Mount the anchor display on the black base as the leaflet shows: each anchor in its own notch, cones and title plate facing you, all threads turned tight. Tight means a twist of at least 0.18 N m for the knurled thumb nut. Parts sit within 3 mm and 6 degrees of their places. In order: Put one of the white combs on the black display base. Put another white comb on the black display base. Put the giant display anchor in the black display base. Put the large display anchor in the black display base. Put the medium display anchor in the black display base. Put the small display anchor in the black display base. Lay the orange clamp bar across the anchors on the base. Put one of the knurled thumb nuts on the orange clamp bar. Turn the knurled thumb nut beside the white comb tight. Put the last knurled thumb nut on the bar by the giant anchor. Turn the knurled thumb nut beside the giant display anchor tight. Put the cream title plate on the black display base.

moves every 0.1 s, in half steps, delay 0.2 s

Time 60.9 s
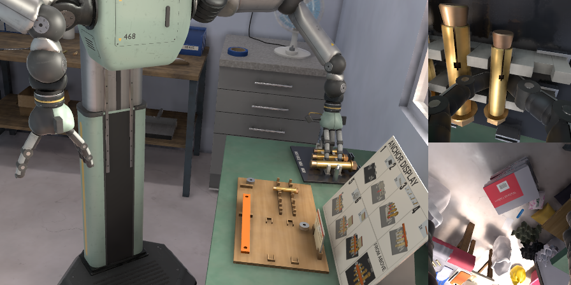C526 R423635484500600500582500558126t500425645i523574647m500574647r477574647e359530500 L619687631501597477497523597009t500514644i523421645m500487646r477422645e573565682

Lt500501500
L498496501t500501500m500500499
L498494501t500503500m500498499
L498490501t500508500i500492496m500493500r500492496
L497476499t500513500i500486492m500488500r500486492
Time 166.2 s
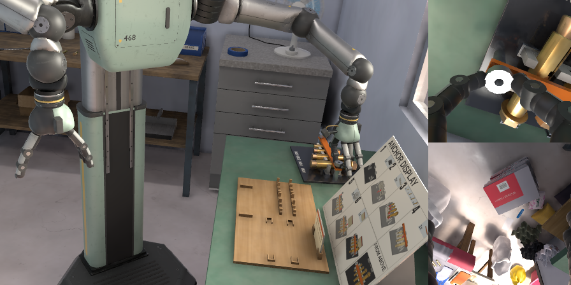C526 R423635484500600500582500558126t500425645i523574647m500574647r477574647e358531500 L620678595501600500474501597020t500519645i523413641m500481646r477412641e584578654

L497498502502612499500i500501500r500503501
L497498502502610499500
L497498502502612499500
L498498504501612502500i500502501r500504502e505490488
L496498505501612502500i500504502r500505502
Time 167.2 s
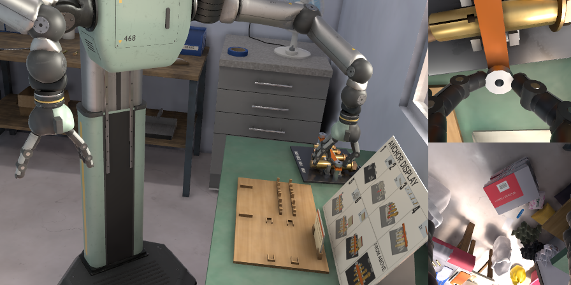C526 R423635484500600500582500558126t500425645i523574647m500574647r477574647e358531500 L620678595501600500596499471020t500520645i523420645m500481646r477423645e584575653

L499498505502610499500
L498498504501612497500e503488494
L498498504499612498500
L500498504500612500500
L499498503500610500500
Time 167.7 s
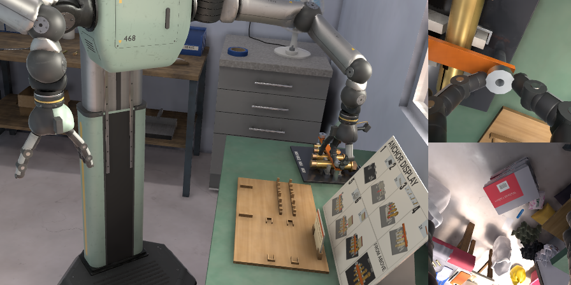C526 R423635484500600500582500558126t500425645i523574647m500574647r477574647e358531500 L620678595501600500521500402020t500520645i523420645m500482646r477423645e585573652

L499498503500612500500
L499498503500602500500
L499498503500564500500
hold
hold
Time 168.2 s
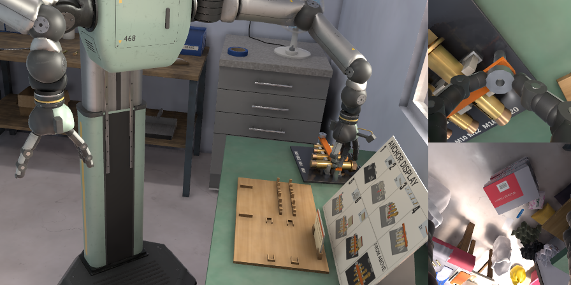C526 R423635484500600500582500558126t500425645i523574647m500574647r477574647e358531500 L620678595500600500428500430020t500520645i523420645m500482646r477423645e585572651

L498498501499500498500
hold
L498498501500500500500
hold
Lt500492498i500501500m500512496
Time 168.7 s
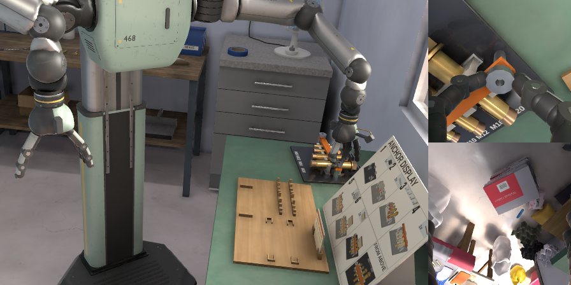C526 R423635484500600500582500558126t500425645i523574647m500574647r477574647e358531500 L620678595501600499427500431020t500520645i523420645m500482646r477423645e585572652

Lt500497499m500504499
Lt500501500i500499500m500499500
Li500499500
L498498501500492500500t500501500
L498496501500454500500t500501500m500499500
L498496501500416500500t500503500m500497500
L499496503500398500500t500504500m500496500e499498498
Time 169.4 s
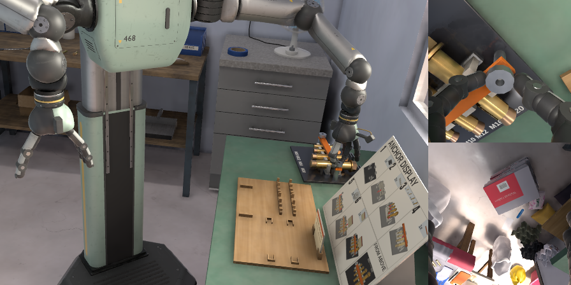C526 R423635484500600500582500558126t500425645i523574647m500574647r477574647e358531500 L620678595501600500429500429024t500522645i523420645m500480646r477423645e585572652

L499496503500392500500
L498496501500392500500m500499500
L497500502500392500500i500491495r500489495
L498498501500392500500i500484490r500486493
L498498501500394500500i500483489m500499500r500486492
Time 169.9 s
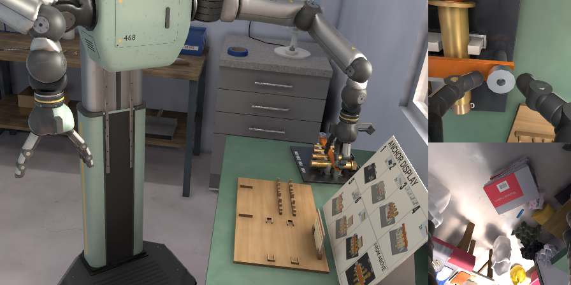C526 R423635484500600500582500558126t500425645i523574647m500574647r477574647e358531500 L620677595500600500514500401032t500526645i523420645m500476647r477423645e585572652

L498498501500394500500i500488492r500487491
L498498501500394500500i500492493r500488491
L498498501500394500500i500495496r500491493
L498498501500394500500i500496496r500495495
L500496500500392500500i500497497r500497498e501500495
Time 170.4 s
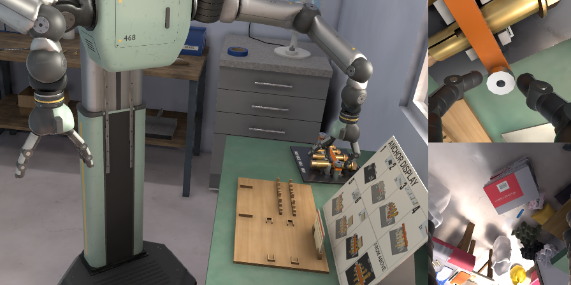C526 R423635484500600500582500558126t500425645i523574647m500574647r477574647e358531500 L620677595500600500592500461033t500526645i523401633m500476647r477403634e584575653

L498498501500394500500i500496496
L497498499500394500500i500497498
L498498501500392500500i500498498
L498498501500392500500i500496496
L498498501500394500500i500498498
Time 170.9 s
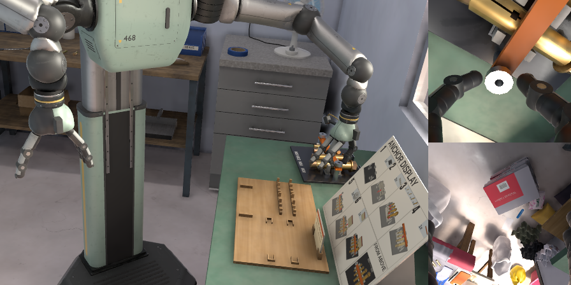C526 R423635484500600500582500558126t500425645i523574647m500574647r477574647e358531500 L620677595500600500575500566033t500526645i523400632m500475647r477397629e584576653

L498498501500394500500i500498498
L497498502500392500500
L498498501500394500500e499504498
L498498501500394500500
L498498501500394500500
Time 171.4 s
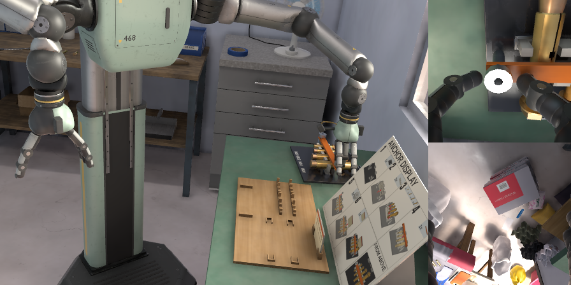C526 R423635484500600500582500558126t500425645i523574647m500574647r477574647e358531500 L620677595500600500493500600033t500526645i523398629m500475647r477397629e584578654

L498498501500392500500
L498500501499392498500
L497502502500402500500e499504498
L498500501500438500500
hold
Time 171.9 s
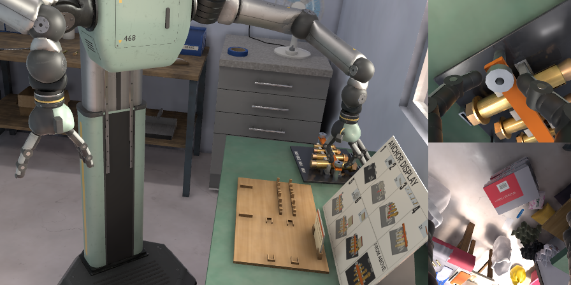C526 R423635484500600500582500558126t500425645i523574647m500574647r477574647e358531500 L620678595501600500411501546033t500526645i523398629m500475647r477397629e583580654

L498498501500496500500
hold
hold
Lt500498500m500502500
Lt500495500m500505500
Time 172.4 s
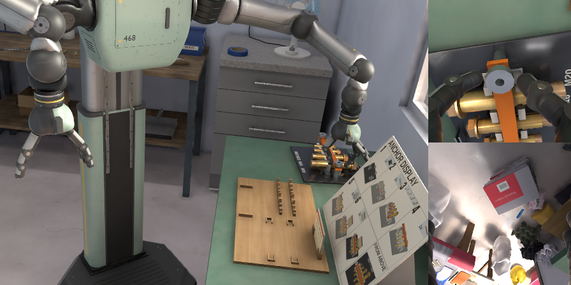C526 R423635484500600500582500558126t500425645i523574647m500574647r477574647e358531500 L620678595500600500402500520033t500526645i523398629m500475647r477397629e583580654

Lt500495500
Lt500495500m500505500
Lt500495500m500505500
Lt500499500m500501500
Lt500491497i500503502m500514495r500503502
Lt500483493i500505504m500526488r500506505
L498498501500508500500t500477489i500506505m500534482r500506505
L498498501500546500500i500506505r500506505
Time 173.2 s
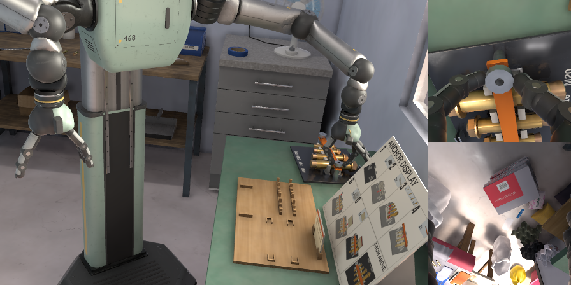C526 R423635484500600500582500558126t500425645i523574647m500574647r477574647e358531500 L620678595500600500402500520023t500521645i523398630m500481647r477398630e583580654

L498496501500588500500t500477490i500506505m500533483r500506505
L498496501499606498500i500507505r500507505
L498496501500610500500i500507504r500507504
L497496502500610500500i500507504r500507504e503490494
L497496502500608500500i500507504r500507504
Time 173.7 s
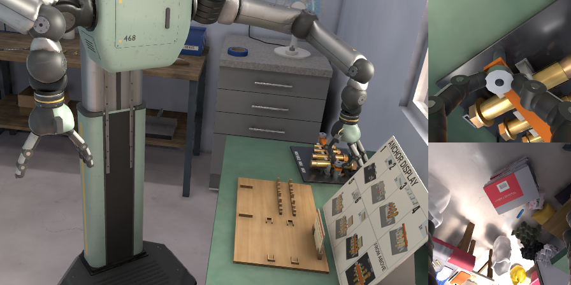C526 R423635484500600500582500558126t500425645i523574647m500574647r477574647e358531500 L620678595501600500427501569020t500519644i523407637m500482646r477407637e583579654

L497496502500610500500i500506503r500507504
L497496502500608500500i500506503r500507504
L497496502500610500500i500505503
L497496502502610499500
L495498503502610499500i500504502m500534482e504490491
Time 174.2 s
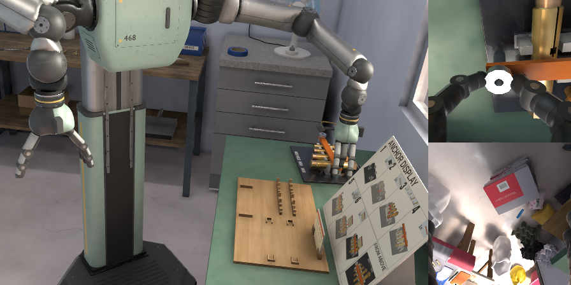C526 R423635484500600500582500558126t500425645i523574647m500574647r477574647e358531500 L620678595500600499522501597020t500519644i523417642m500482646r477418643e584577653

L496498505500608500500
L496496505500608500500
L496498505502608499500
L496498505502610499500
L496498505502610499500
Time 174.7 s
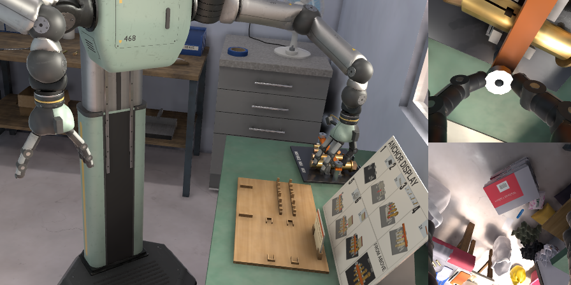C526 R423635484500600500582500558126t500425645i523574647m500574647r477574647e358531500 L620678595500600499595500530020t500519644i523422645m500482646r477421645e584576653

L498498504500608500500
L499498505500604500500
L499498505502576499500e502490492
L499496505502548499500
L499496505500534500500
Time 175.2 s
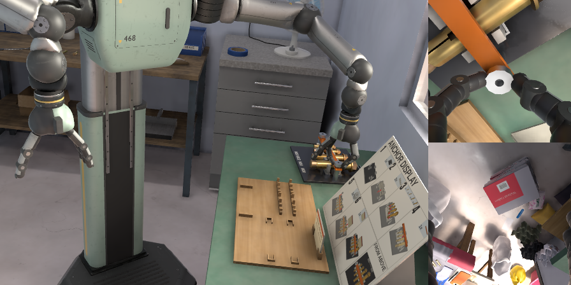C526 R423635484500600500582500558126t500425645i523574647m500574647r477574647e358531500 L620678595500600499575500434020t500519644i523422645m500482646r477421645e584575652

L499498505499532498500
L499498505499532498500
L499496505500530500500
L499498505500524500500
L499498505502516499500
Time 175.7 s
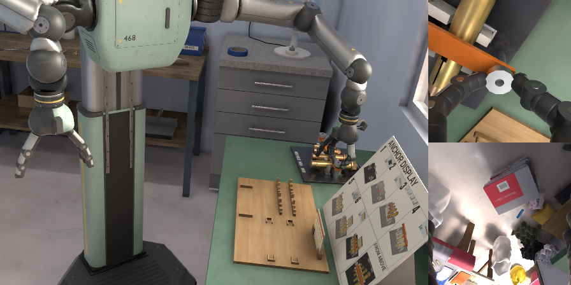C526 R423635484500600500582500558126t500425645i523574647m500574647r477574647e358531500 L620678595501600499545499411020t500520645i523422645m500482646r477421645e585573652

L499496505502512499500
L499498505500510500500
L499498505500510500500
L498498501500498500500
hold
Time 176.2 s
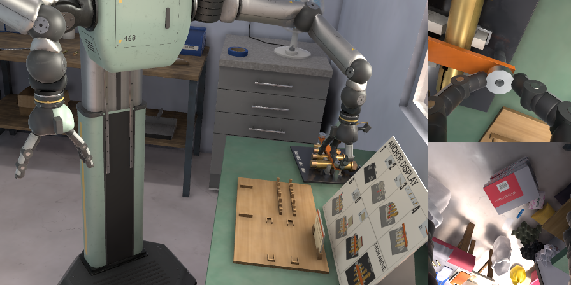C526 R423635484500600500582500558126t500425645i523574647m500574647r477574647e358531500 L620678595500600500531499405020t500520645i523422645m500482646r477421645e585573652

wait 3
Lt500481492m500527487
Lt500493498m500511497
Lt500501500m500500501
Lm500499500
Lt500501500
L498498501m500500499
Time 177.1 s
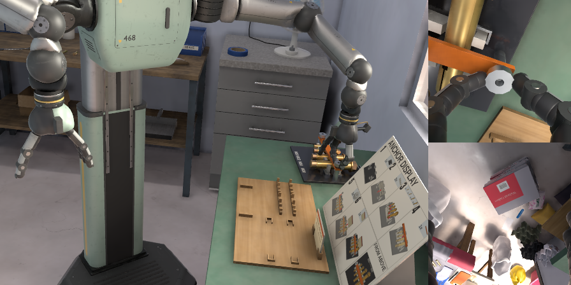C526 R423635484500600500582500558126t500425645i523574647m500574647r477574647e358531500 L620678595500600500532500405023t500521645i523422645m500481647r477421645e585573652

L498494501t500502499m500498499
L498490501t500504499m500496499
L497478502t500504500m500496500
L496466500i500494497r500495497
L491462489500496500500t500501500i500487493r500487492
L482462473502490499500i500486492r500486492
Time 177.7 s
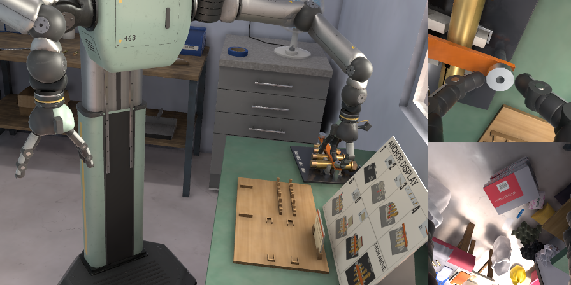C526 R423635484500600500582500558126t500425645i523574647m500574647r477574647e358531500 L620676595500600500532499405030t500525644i523422645m500477646r477421645e585572653

L466466448503480501500i500484490r500487491
L453472426503470501500i500487491r500489491
L447478413503466501500i500490493r500492493
L445484409501464502500r500493495e508488422
L449488407501464502500e505474412
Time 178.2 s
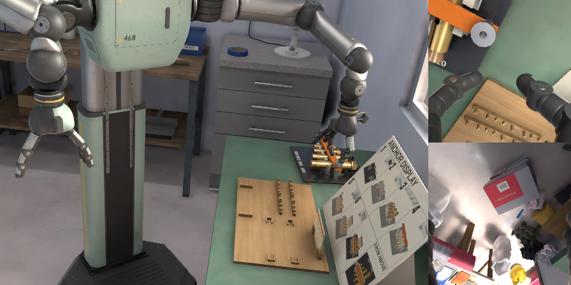C526 R423635484500600500582500558126t500425645i523574647m500574647r477574647e358531500 L613667584500600501545501411032t500526645i523403634m500476646r477404635e586571647

L453488407501462502500i500499499e501470402
L457492405502462503500e493470396
L462494402501462502500e485472393
L468496401503460501500e479492392
L471494399501460502500e469506395
